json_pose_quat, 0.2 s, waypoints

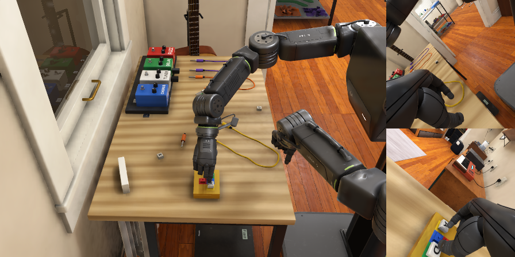R 543 130 55, 0 1 -100, 6 100 1, 14, tips 13 21 105, 12 60 106, 5 37 63, -8 34 55, -18 33 50. L 331 117 125, 0 0 -100, 8 100 0, 16, tips 12 -20 105, 13 -60 106, 5 -36 62, -9 -34 55, -18 -33 50. Base. Camera 552 836 801, 4 -78 -63, -100 -4 -1
{"right": {"position": [0.543, 0.130, 0.055], "rotation": [0.002, -0.030, -1.000, -0.004], "gripper": 0.014, "thumb": [0.013, 0.021, 0.105], "index": [0.012, 0.060, 0.106], "middle": [0.005, 0.037, 0.063], "ring": [-0.008, 0.034, 0.055], "little": [-0.018, 0.033, 0.050]}, "left": {"position": [0.331, 0.117, 0.125], "rotation": [0.000, -0.042, -0.999, 0.000], "gripper": 0.016, "thumb": [0.012, -0.020, 0.105], "index": [0.013, -0.060, 0.106], "middle": [0.005, -0.036, 0.062], "ring": [-0.009, -0.034, 0.055], "little": [-0.018, -0.033, 0.050]}, "base": [0.000, 0.000, 0.000]}

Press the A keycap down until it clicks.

{"right": {"position": [0.549, 0.116, 0.100], "rotation": [0.001, -0.104, -0.995, 0.001], "gripper": 0.019, "thumb": [0.013, 0.019, 0.104], "index": [0.011, 0.063, 0.106], "ring": [-0.008, 0.034, 0.056], "little": [-0.017, 0.033, 0.050]}, "left": {"position": [0.336, 0.067, 0.118], "thumb": [0.013, -0.020, 0.105], "index": [0.012, -0.060, 0.106], "middle": [0.005, -0.037, 0.062], "little": [-0.017, -0.033, 0.049]}}
